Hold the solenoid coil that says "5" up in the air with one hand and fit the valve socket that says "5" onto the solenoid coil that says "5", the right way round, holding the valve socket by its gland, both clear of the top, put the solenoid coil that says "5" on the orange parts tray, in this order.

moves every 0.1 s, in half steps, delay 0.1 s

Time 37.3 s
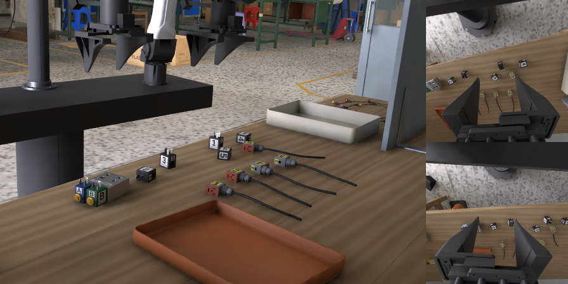C517 R445551546500600500568500573075 L499551582500600499568501573075

hold
L502506496499506498500
L506516488497514500493
L513530480494524499500
L515542473493532498496
L517548469492538496500
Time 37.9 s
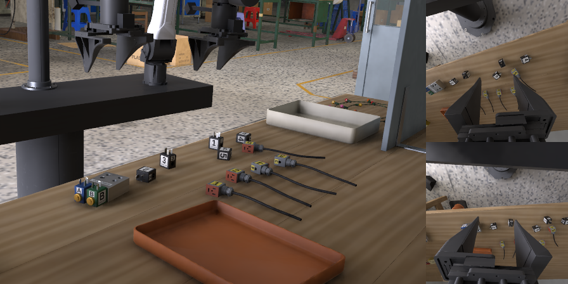C517 R445551546500600500568500574075 L501554580500600496576502565064

L516550468492538496496
L517550469493538498500
L515550471492538499495
L517550469492540499500
L515550471490540497496
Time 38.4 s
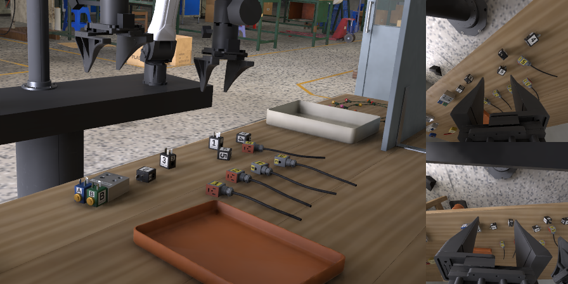C517 R445551546500600500568500574075 L506567571501599488594503535055

L517550469492538496500
L517550469493538498496
L517552467492538499500
L517550467492538499496
L516546468490538497500
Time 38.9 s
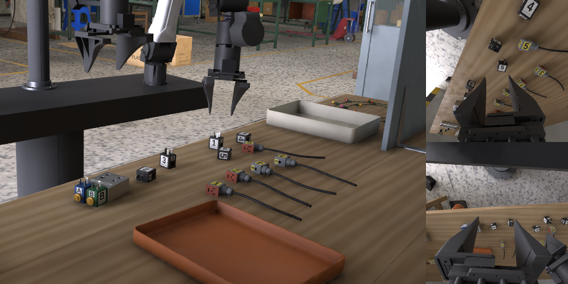C517 R445551546500600500568500574075 L510577564499598481600502506043

L514542472493534498500
L510534477493528498500
L508526484496520498500
L503516488497514500500
hold
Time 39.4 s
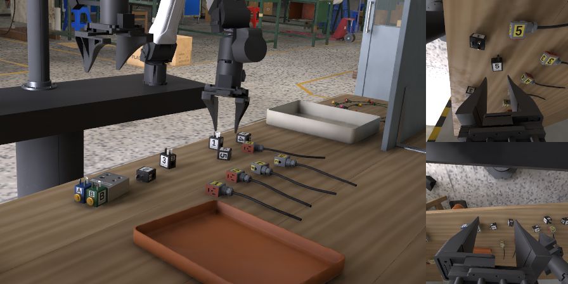C517 R445551546500600500568500573075 L514585559496597477598499482043

hold
L499502496
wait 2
L499520496498498501500
L498540494
L499550496498498501500
L499548498498498501500
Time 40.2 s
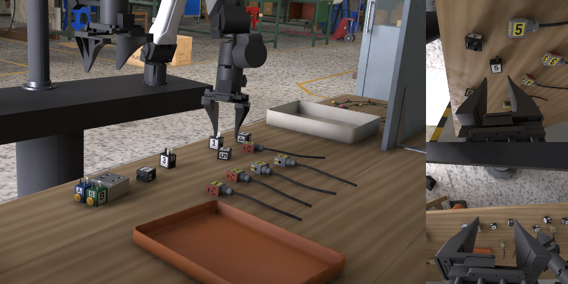C517 R445551546500600500568500574075 L514589558496597476598499482043

L497542500
L494536499
L497528500
L497522500
hold
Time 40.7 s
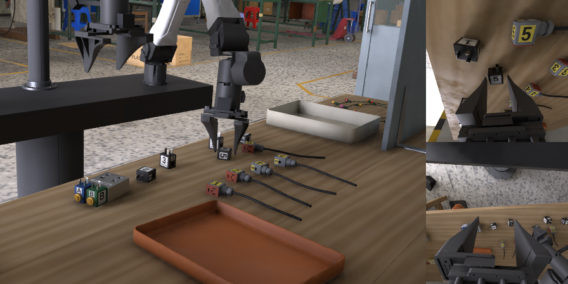C517 R445551546500600500568500574075 L514598558497597475599499483043

L496510501
hold
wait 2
L491508502
L488510504500502503460
L490508503500502503460
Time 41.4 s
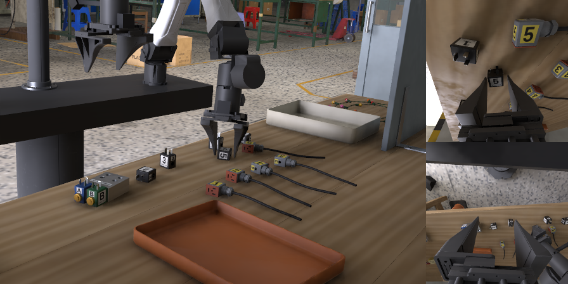C517 R445551546500600500568500574075 L513599558497597475598499483032

L494506502501500502468
L494504502501500502500
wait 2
L496488501
L493472500
L485452497500508500500
L475440491497514500500
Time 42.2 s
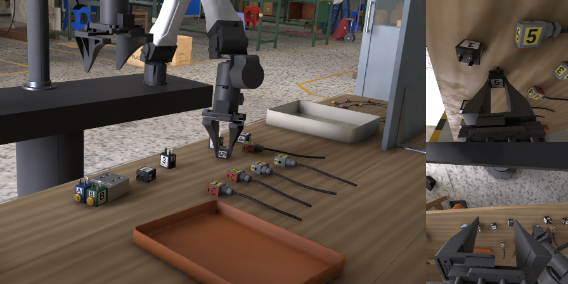C517 R445551546500600500568500574075 L512598559496597476598500482028

L459450486497524500500
L443470485497534500500
L433488488497540500500
L434496496497538500500
L450508498497528500500
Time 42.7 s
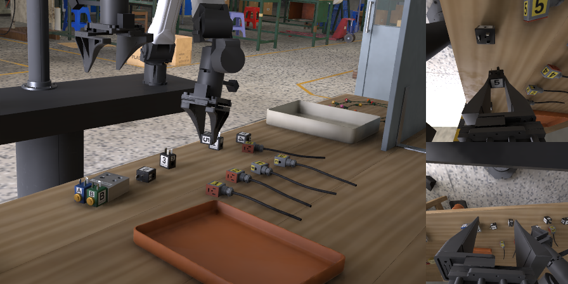C517 R445551546500600500568500574075 L500590557490597478591500458028

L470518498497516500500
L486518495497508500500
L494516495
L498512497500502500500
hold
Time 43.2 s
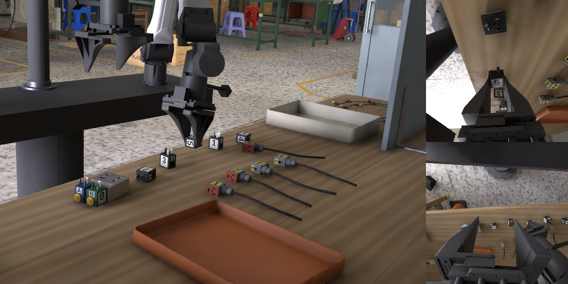C517 R445551546500600500568500574075 L495593556488597478586499450028

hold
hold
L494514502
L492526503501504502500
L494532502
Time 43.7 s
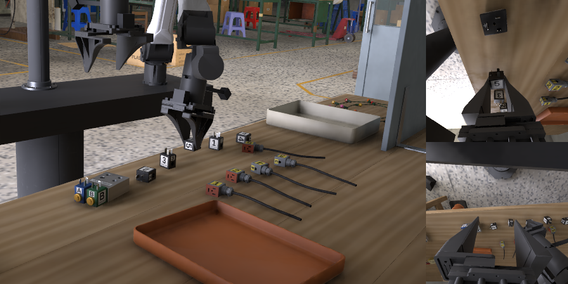C517 R445551546500600500568500574075 L494595557488597478586499449028

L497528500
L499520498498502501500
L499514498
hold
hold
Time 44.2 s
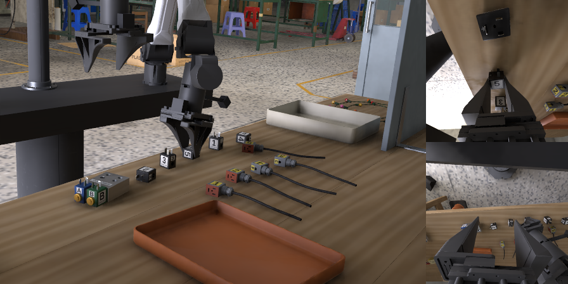C517 R445551546500600500568500574075 L494599557487597478585499448028

hold
L497508502500502500514
L498506501
R502504499503492498500 L498506501501500502500
R502508496504484495500 L497502502
R501512494505476491500 L498486501
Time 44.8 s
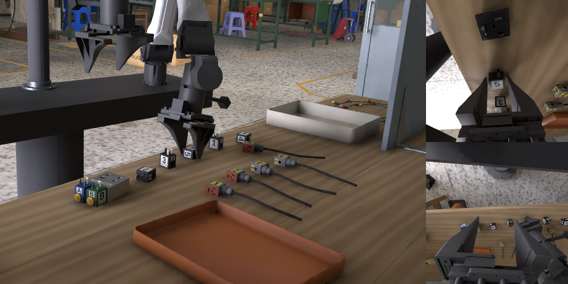C517 R446552546502600501564498577075 L494599557487597478586500448042

R502512493509472488500 L498466501
R503512490510470487500 L504442499498496501500
R504514492509468485500 L512430499497488502500
R503514490509468485500 L521442504498476507500
R503514490509468485500 L529462511500468510497
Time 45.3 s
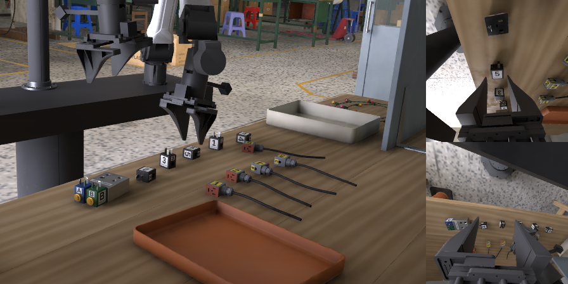C517 R446555544509599509544488589075 L496590558487597478588501453042

R503514490510468487500 L531482514501464512500
R504516492510466487497 L531490514500462513500
R508516494509468485500 L530494512500460513500
R511514494508468484495 L530496512500460513500
R515514496508468484500 L529498511501462512500
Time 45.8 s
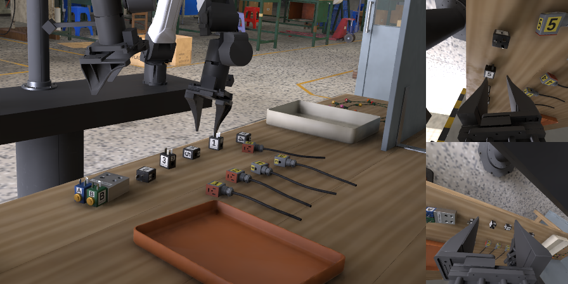C517 R447560542516597520514477596073 L504586562485595474598511486039

R518516497508466484495 L528502514503462513497
R522520499508468484500 L529504515503460513500
R523524500508468484500 L531502517503460513500
R525528503506468485500 L531500514501460514500
R529528505505468484495 L530500512501462514500
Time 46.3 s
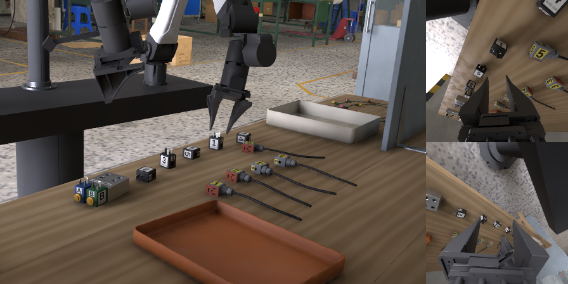C517 R452564542522593530487472595068 L511586565485595471597520515036

R536528505504470482500 L530500512503462513500
R539526505504470482500 L530500512501462512497
R543528507504470482500 L533500513500460513500
R547526509504470479495 L533500513501460514500
R553526513505472476500 L533500513503460513500
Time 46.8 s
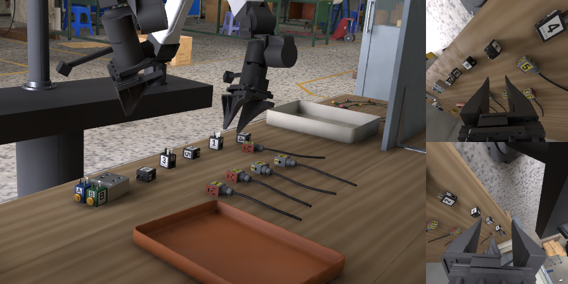C517 R461570543526588539459474587058 L518586568485593467584529546033

R557526515503472478496 L530500512501462512497
R558526516503470478500 L528498514500462513500
R559528518503470478496 L531498514501460514500
R556528517503470478500 L533500513503460513500
R553526517503470478496 L531502511501462512500
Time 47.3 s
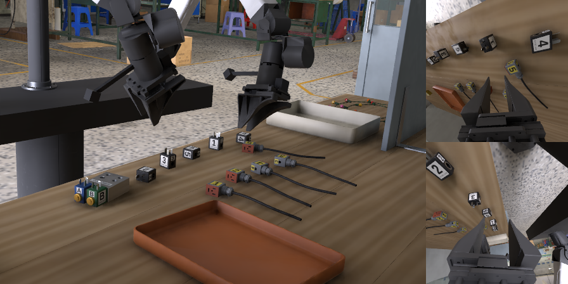C517 R475577547532581549433483572050 L527586572488592464559536573030

R553524517504470479500 L530500512500462513500
R552524515504472479500 L531498514500462513497
R548524516503476480500 L530498512501464512500
R541522514502478483496 L526500510501468512500
R534518512502482486500 L520500507502476509500
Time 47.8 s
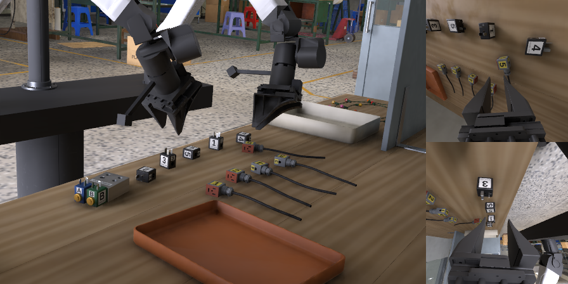C517 R485582550533575557418493557042 L533585575491592462533539586027

R526514508501486489500 L514502505499482506500
R514510505
L501502502500496503500
R504502502
hold
hold
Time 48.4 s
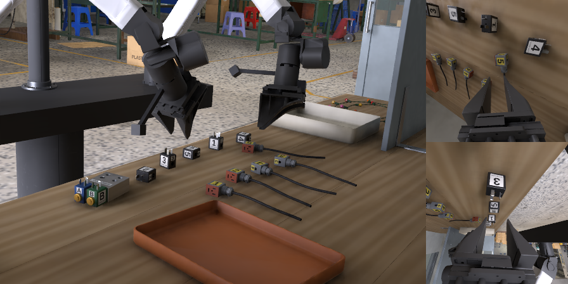C517 R489584551533573560414497550042 L535585576492592461523540589027

hold
R514518512500500497500 L503520500502498503500
R525532523501500494500 L504540502505498504500
R529544528500500493500 L504548502505498504500
R525544526501500494500 L502544499502498503500
R521542521499502496500 L499536496501498502500
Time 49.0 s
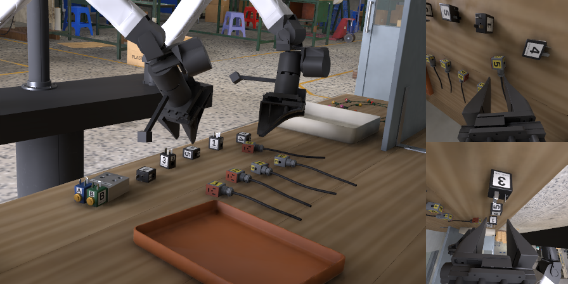C517 R493589554535572560414500550042 L535591576490592463522538590027

R517538515 L496534495501500502500
R510530510 L492528496
R506522505 L490524497
R502514503
R502508503500500500500
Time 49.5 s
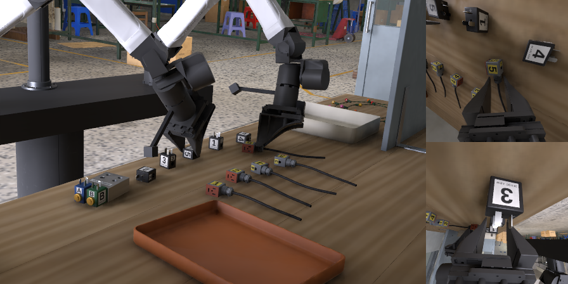C517 R496597557537571560414501551042 L535598575489592463522538590027

L497506500
R501506502
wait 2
R495512504 L502506499
R492516503500500503460 L506504498503500500472
R492516503500500503460
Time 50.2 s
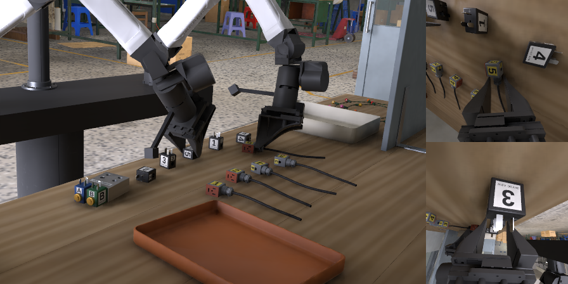C517 R496597558537571560414502551042 L535599575489592463522538590027

R494510502500500503465
hold
L502502499500500500500
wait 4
R495494504 L500486500
R495480504 L500470500
R495464504 L496448498
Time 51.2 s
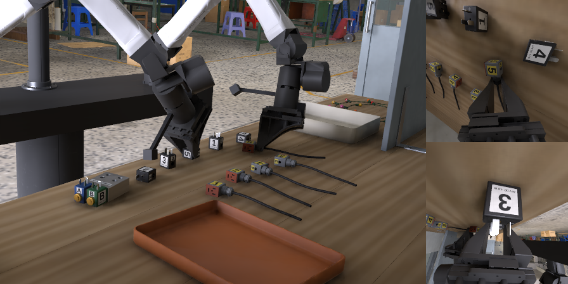C517 R495598558536572560414501551029 L535597575489593464522537590015

R504446505 L496430498500504497500
R514432505500502493500 L483422501499512496500
R520426507500502490500 L464424502500522493500
R525426513501502489500 L448436505501528492500
R529430518503502488500 L440450508502532493500
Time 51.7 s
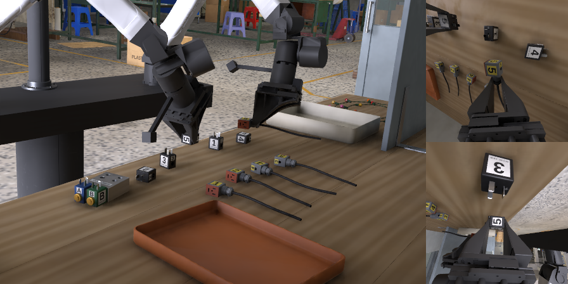C517 R496586559537571560414501552029 L529581575488593466534536587015

R529436521503504488500 L442460509504530495500
R526442520501504489500 L448464507504526495500
R526448520501502489500 L459470506502520496500
R525452519501502489500 L471478505500516497500
L482488503
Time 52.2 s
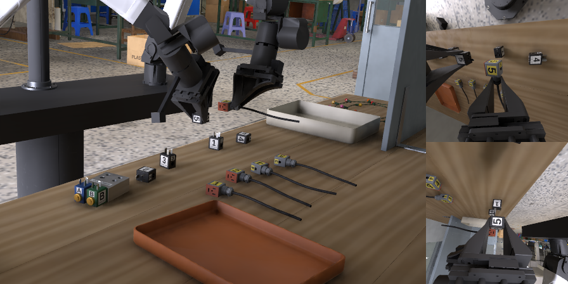C517 R500577563542568560416505553029 L518574577484594470551533579015

R512474506 L491494502502504499500
hold
hold
hold
L486506485
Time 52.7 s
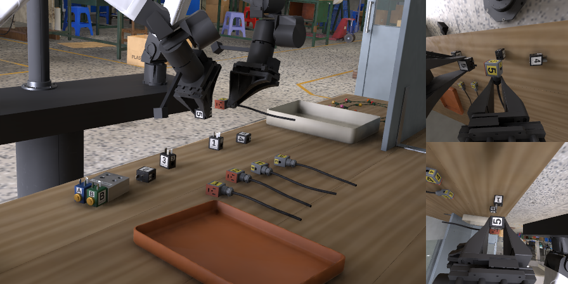C517 R501576564543568560416506554029 L517573577484594471553533578015

L474516470501502502500
L472518461
L482512466500500500500
L491504479
hold
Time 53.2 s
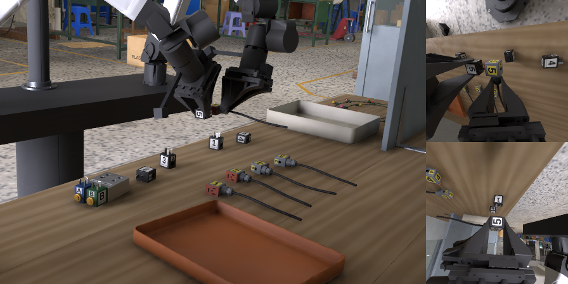C517 R501575564543568560416506554029 L512576570483594471553533578015

R507482502 L502502496
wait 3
L502496496
L501494494499500498500
L500498493
L498500491
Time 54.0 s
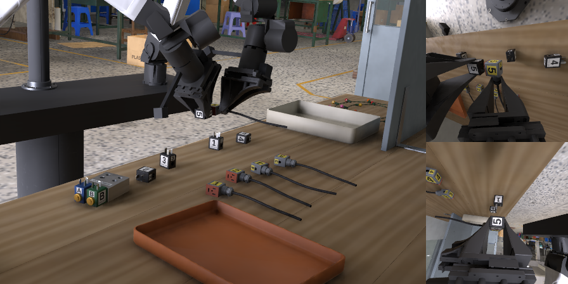C517 R501575564543568560416506554029 L511575569483594471553533578015

L500500493
L501500494
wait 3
R514476522505496491500 L489496479495500504500
R520470543509490485500 L478490464488500507500
R528456559513484477500 L472486454483498511500
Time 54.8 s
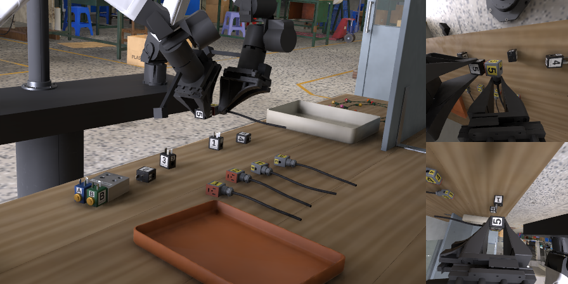C517 R501576564543568560416506554029 L511575568483594471554534577015

R534440577516480472500 L465480441477498515500
R540424595520474464500 L458474429471500518500
R543412608526470458500 L452468421466502521500
R540408611530464454500 L450466422462506526500
R540406611533462452500 L449464423458506530500
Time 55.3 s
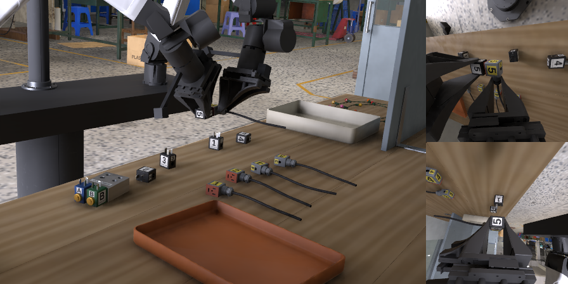C517 R502575565544566562415507553029 L510575568481593469553536577015

R544402607527476454500 L456462420461494525500
R549402606520488460500 L462462418468484514500
R541408610513476467500 L454464417477494513500
R535414614511458469500 L447464417479512516500
R537406613526454458500 L445462419465514527500
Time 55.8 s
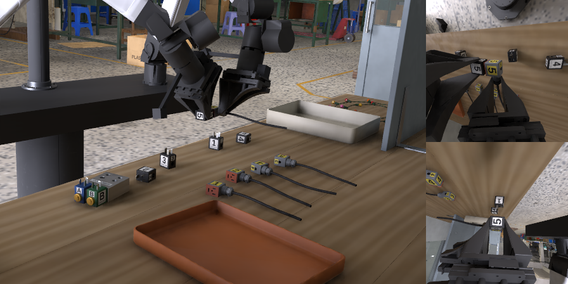C517 R501576566542570558416506554029 L510576568485595474554530579015

R538400609540460447500 L450460422450506536500
R544400607535476448500 L459460420452490529500
R549400603523490457500 L465460416465482517500
R546406606513478467500 L458462416477492513500
R538412612511458469500 L448464416478510514500
